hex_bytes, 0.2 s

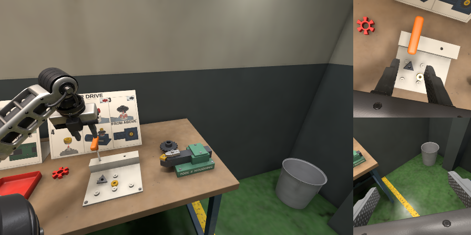R 340 70 -187, 32 47 82, 95 -12 -30, 110. L -306 282 433, -11 93 34, 95 0 32, 40. Base. Head 36 26. Camera 496, 0 44 90, 100 0 0

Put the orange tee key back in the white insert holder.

8008008008008008000006F480373D80F9837E7A21800800800800800
